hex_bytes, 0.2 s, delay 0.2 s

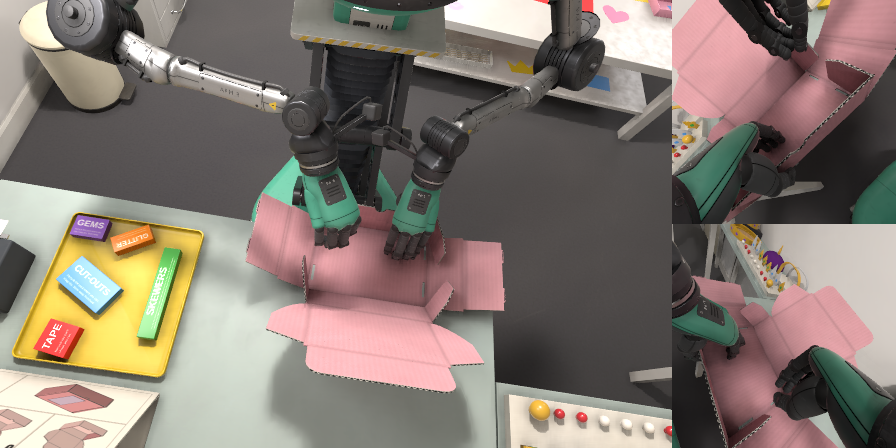R 67 645 296, 0 100 0, 46 0 -89, 5, tips 15 37 124, 21 57 125, 4 56 125, -12 58 122, -27 59 109. L 200 742 343, 4 99 10, 29 -11 95, 46, tips 17 -36 123, 21 -97 126, 3 -97 124, -13 -97 122, -28 -98 106. Base. Camera 1524, 9 90 42, 99 -10 0

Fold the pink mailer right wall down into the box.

7D18037EF800800800C117FF76B8008008977FF8008907FE8008787FF7F488A8007F781C7537F67FC8228507F98358157FC7E97FD800800800800800800800800800800800800
